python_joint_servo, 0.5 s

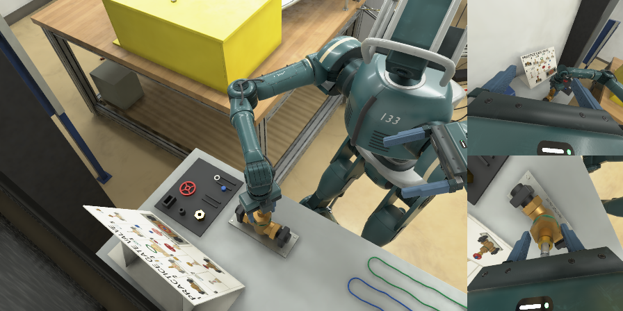R joints 87 15 -87 86 -93 92 164, 470 -11 110, 0 0 -100, -100 5 0, 61. L joints 38 93 33 139 -71 66 36, 297 224 497, 85 -46 -26, -48 -88 -3, 110. Torso joints 407. Base. Camera 716 440 1077, -23 -56 -79, -87 49 -10
right.servo_j([1.513, 0.257, -1.519, 1.499, -1.625, 1.604, 2.861])
right.gripper.move(0.061)
left.servo_j([0.664, 1.630, 0.585, 2.420, -1.235, 1.157, 0.630])
left.gripper.move(0.110)
torso.move(0.407)
base.move(0.000, 0.000, 0.000)

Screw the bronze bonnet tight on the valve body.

right.servo_j([1.516, 0.256, -1.523, 1.498, -1.622, 1.603, 2.583])
right.gripper.move(0.066)
